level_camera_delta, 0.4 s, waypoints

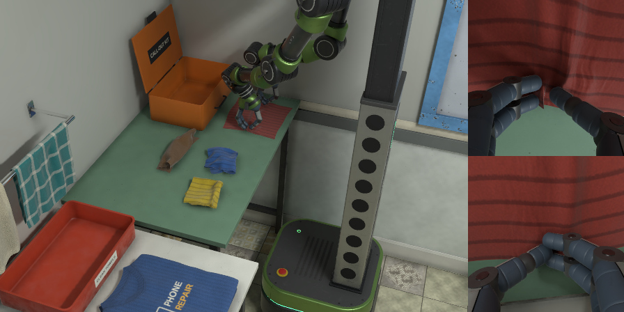R 153 1386 2219, -4 100 6, -94 -5 34, 0, tips 0 -3 139, 12 5 142, -12 5 143. L 71 1384 2027, -1 100 0, 94 1 -35, 9, tips 0 12 143, 12 -13 144, -12 -14 145. Base. Camera 1401, 1 60 80, 100 -1 0

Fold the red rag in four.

R500500500500500500512t500487506i500508504m500509504 L500501500500500500509t500506502i500496501m500497501 B500500500
